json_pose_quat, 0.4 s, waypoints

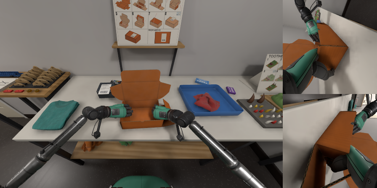R 495 -113 24, 77 -10 -63, 5 99 -10, 0, tips 14 42 122, 19 54 123, 4 54 124, -12 53 122, -28 55 109. L 480 114 27, 61 -5 -79, 0 100 -7, 43, tips 15 -32 123, 21 -93 126, 4 -87 125, -13 -83 122, -28 -81 110. Base. Head 0 38. Camera 123 -1 535, 73 0 -69, 0 -100 0
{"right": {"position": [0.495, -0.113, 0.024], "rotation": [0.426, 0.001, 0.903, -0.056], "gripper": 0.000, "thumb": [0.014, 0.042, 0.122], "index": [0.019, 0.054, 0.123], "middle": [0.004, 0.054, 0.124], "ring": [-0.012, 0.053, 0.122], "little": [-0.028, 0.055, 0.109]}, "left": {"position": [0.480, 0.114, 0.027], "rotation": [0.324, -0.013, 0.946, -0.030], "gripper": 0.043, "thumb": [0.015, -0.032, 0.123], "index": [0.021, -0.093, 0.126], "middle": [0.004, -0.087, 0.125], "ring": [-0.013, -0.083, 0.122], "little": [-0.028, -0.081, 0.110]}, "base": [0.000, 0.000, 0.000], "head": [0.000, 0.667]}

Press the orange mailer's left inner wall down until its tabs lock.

{"right": {"position": [0.497, -0.114, 0.015], "rotation": [0.432, 0.002, 0.900, -0.057], "thumb": [0.018, 0.069, 0.108], "index": [0.020, 0.044, 0.118], "middle": [0.005, 0.044, 0.120], "ring": [-0.012, 0.049, 0.120]}, "left": {"position": [0.482, 0.117, 0.018], "rotation": [0.332, -0.009, 0.943, -0.032], "gripper": 0.000, "thumb": [0.021, -0.074, 0.101], "index": [0.020, -0.063, 0.123], "middle": [0.004, -0.067, 0.122], "ring": [-0.012, -0.078, 0.121], "little": [-0.027, -0.083, 0.109]}, "head": [0.008, 0.649]}
